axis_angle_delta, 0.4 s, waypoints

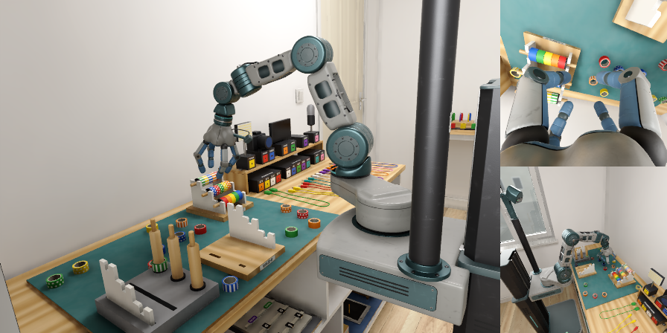R 630 -5 993, 27 7 -96, 43 88 18, 66, tips 0 -43 157, 43 0 157, 0 42 157, -42 0 158. Base. Camera -181 799 1294, 61 -75 -26, -78 -62 -7

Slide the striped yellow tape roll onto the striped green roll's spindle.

position: 4.1 -13.0 -4.4; rotation: -0.27 0.16 -0.95 25.2; gripper: 6.6; thumb: 0.0 0.0 0.1; index: 0.0 0.0 0.0; middle: 0.0 0.0 0.0; ring: 0.1 0.0 -0.1
base: 0.0 0.0 0.0
